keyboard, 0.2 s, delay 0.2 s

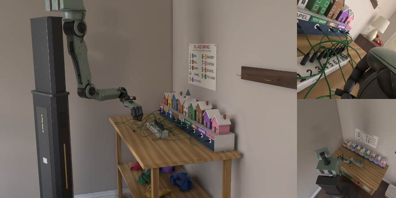R -79 547 2288, 20 96 -21, 55 -29 -78, 0, tips 23 41 128, 25 65 130, 8 54 75, -13 52 67. Base. Camera 613, 0 17 99, 100 2 0

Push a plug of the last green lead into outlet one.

> d12 r6 w12 k8 q10 j4
